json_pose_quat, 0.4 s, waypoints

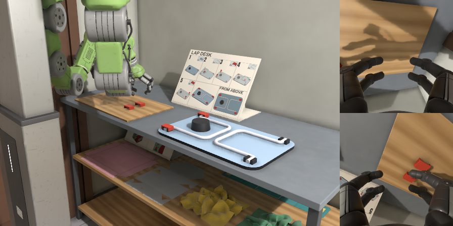R 492 169 98, 33 -1 -94, -47 86 -18, 52, tips 18 -34 133, 18 34 133, -18 34 134, -18 -34 134. L 469 448 109, 29 19 -94, -4 98 18, 52, tips 19 34 133, 18 -34 133, -18 -34 133, -18 34 133. Base. Camera -472 -1026 518, 66 68 -32, 72 -70 0
{"right": {"position": [0.492, 0.169, 0.098], "rotation": [0.162, -0.256, 0.952, -0.051], "gripper": 0.052, "thumb": [0.018, -0.034, 0.133], "index": [0.018, 0.034, 0.133], "middle": [-0.018, 0.034, 0.134], "ring": [-0.018, -0.034, 0.134]}, "left": {"position": [0.469, 0.448, 0.109], "rotation": [0.147, -0.006, 0.985, 0.093], "gripper": 0.052, "thumb": [0.019, 0.034, 0.133], "index": [0.018, -0.034, 0.133], "middle": [-0.018, -0.034, 0.133], "ring": [-0.018, 0.034, 0.133]}, "base": [0.000, 0.000, 0.000]}

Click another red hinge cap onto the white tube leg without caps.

{"right": {"position": [0.489, 0.236, 0.065], "rotation": [0.168, -0.037, 0.985, -0.007], "index": [0.018, 0.034, 0.134]}, "left": {"thumb": [0.018, 0.035, 0.133]}}
